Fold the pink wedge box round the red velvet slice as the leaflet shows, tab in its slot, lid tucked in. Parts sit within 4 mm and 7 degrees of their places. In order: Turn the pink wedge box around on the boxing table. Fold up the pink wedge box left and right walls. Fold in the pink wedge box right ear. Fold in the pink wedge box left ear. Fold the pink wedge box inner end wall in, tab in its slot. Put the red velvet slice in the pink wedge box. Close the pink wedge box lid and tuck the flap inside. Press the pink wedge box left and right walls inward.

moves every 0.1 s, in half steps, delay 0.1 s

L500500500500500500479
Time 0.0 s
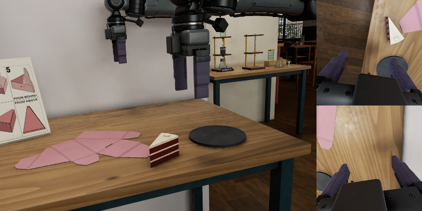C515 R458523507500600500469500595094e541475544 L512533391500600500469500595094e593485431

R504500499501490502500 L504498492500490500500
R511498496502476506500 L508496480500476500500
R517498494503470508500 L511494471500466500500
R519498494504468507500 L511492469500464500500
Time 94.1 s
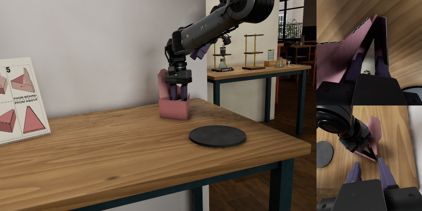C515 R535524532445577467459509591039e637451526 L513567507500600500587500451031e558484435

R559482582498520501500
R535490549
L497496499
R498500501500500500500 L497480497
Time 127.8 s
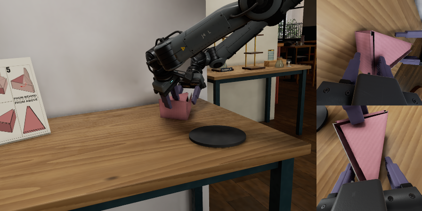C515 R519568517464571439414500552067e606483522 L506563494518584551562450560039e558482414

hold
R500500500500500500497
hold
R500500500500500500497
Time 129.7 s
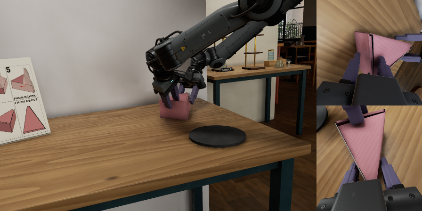C515 R519568517464571439415500552050e606483522 L506563494518584551562450560039e558482414

R500500500500500500540 L498466494500500500540
R500500500500500500540 L496460482500500500540
R500500500500500500540 L494458470500500500540
R500500500500500500540 L493456460500500500540
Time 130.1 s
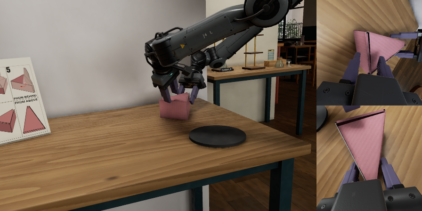C515 R519568517464571439414500552050e606483522 L505556492518584551562450560039e561486413

R503496501500500500536 L492456456499502498540
R510478518e512518492 L492458456499502498530
R520456535e520526489 L493460458e500500500
R533438537e519524494 L498476473500500500500
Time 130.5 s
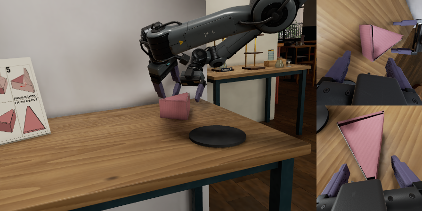C515 R520565519463571440415500552094e607485522 L503546482518584551563450560083e564489413

R537430534e515514499
R530446526e505504503
R520466515
R513472506
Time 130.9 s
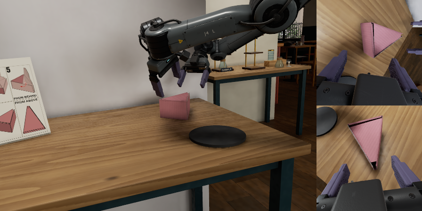C515 R527553526463571440415500552094e610488520 L503544480518584551563450560094e564489413

R506468511501498502500e487496485
R509470514e473498456
R513476506e467494446
R515486501499500498500e470490455
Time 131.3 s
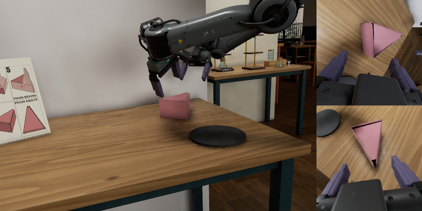C515 R529546529463571440415499552094e607488516 L503544480518584551563450560094e564489413

R509494501499500498500e484494476
hold
hold
hold
